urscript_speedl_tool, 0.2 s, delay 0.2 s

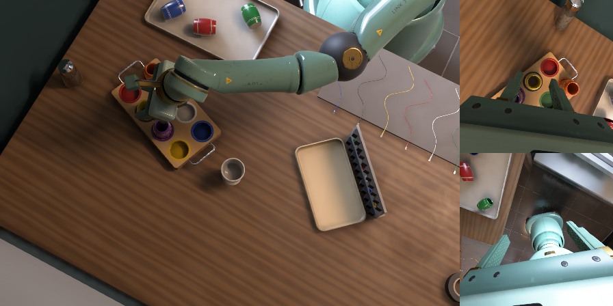R 131 1095 859, 0 100 0, -16 0 99, 110. L -129 1245 432, -49 87 9, 18 0 98, 52. Camera 1324, 4 97 25, 100 -4 0

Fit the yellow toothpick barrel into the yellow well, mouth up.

speedl(in_tool([0.000, 0.000, 0.000, 0.00, 0.00, 0.00]), a=5) # right
rq_move(0) # right
speedl(in_tool([-0.015, -0.002, 0.031, 0.00, 0.00, 0.00]), a=5) # left
rq_move(135) # left
